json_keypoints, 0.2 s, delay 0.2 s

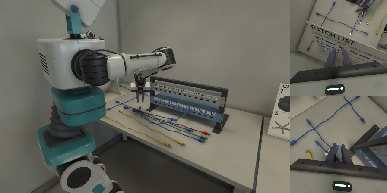R 499 126 73, 29 41 -87, 82 -57 0, 23. L 414 525 269, 24 -24 -94, -70 -71 0, 23. Base. Camera -152 -754 530, 58 73 -36, 78 -62 0
{"right": {"points": [464.6, 77.5, 176.7, 481.3, 138.5, 72.4, 516.8, 113.7, 72.6]}, "left": {"points": [385.2, 553.7, 381.7, 398.6, 509.4, 268.9, 429.1, 540.4, 268.7]}, "base": [0.0, 0.0, 0.000]}

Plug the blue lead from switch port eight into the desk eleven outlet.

{"right": {"points": [445.1, 52.6, 180.9, 473.7, 104.6, 75.1, 498.5, 78.1, 75.0]}}
